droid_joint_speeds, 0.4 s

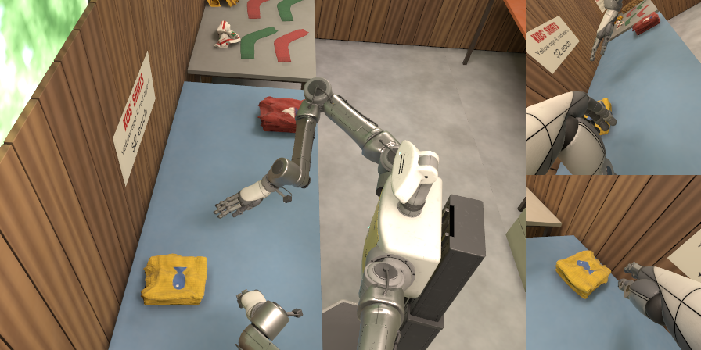R joints 85 59 -96 137 33 -61 89, 546 -63 232, 8 3 -100, 89 46 8, 39, tips 30 105 101, 29 155 104, 4 166 110, -19 157 106. L joints 88 108 -106 129 -70 30 152, 412 305 250, 0 0 -100, -64 77 0, 79, tips 11 -3 134, 25 -99 135, 7 -99 135, -12 -100 131. Torso joints 741. Base. Camera 281 929 1590, 14 -65 -74, -96 -26 4

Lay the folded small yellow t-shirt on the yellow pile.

[0.00, 0.04, 0.00, 0.05, 0.00, -0.03, 0.02, 0.62, 0.000, 0.000, 0.000, 0.000, 0.000, 0.000, 0.000, 0.000, 0.000, 0.000, 0.000, 0.000, 0.00, 0.04, 0.01, 0.03, -0.07, 0.00, 0.13, 0.01, -0.007, 0.034, -0.002, 0.000, -0.028, 0.000, 0.000, -0.036, 0.000, 0.000, -0.033, 0.000, 0.000, 0.000, 0.000, 0.000]
